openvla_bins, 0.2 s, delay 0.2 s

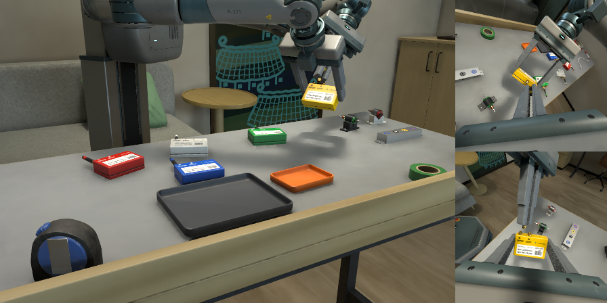R 228 -142 956, 35 53 77, 83 20 -51, 79. L 232 -189 990, -43 82 -37, -82 -53 -22, 7. Camera 1095, 0 -94 -34

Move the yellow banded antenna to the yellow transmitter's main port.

128 128 128 128 128 128 130 128 129 128 128 128 128 0
